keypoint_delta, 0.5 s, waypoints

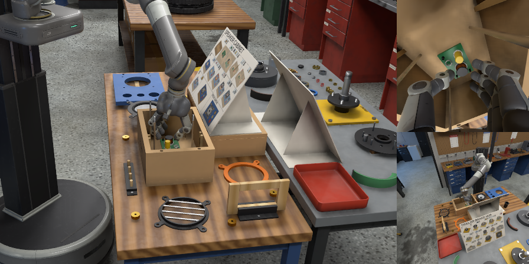R -65 819 1532, -12 97 22, -94 -18 29, 36, tips 0 -31 176, 30 29 178, 0 29 178, -30 29 178. Base. Camera 1694, 2 47 88, 100 -5 0

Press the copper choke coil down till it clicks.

R501491500502501498494498501t500500500i500500500m500500500r500500500
